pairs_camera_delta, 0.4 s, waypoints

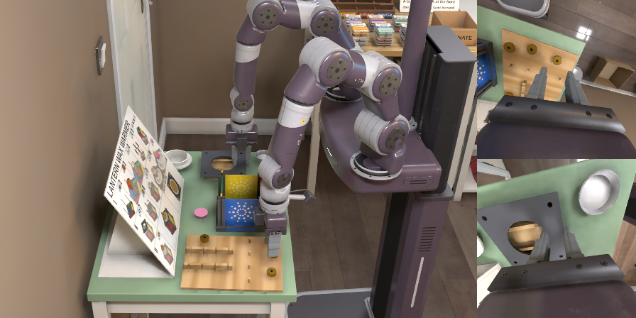R 9 7 2099, -1 83 56, 100 0 1, 29. L 82 213 1662, -1 83 56, 11 56 -82, 37. Base. Camera 1213, 1 -83 -56

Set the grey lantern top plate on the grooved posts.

R: position x=+0 y=-19 z=-24 grip=-10 | L: position x=+0 y=+0 z=+0 | base forward=+0 left=+0 turn_left=+0.0
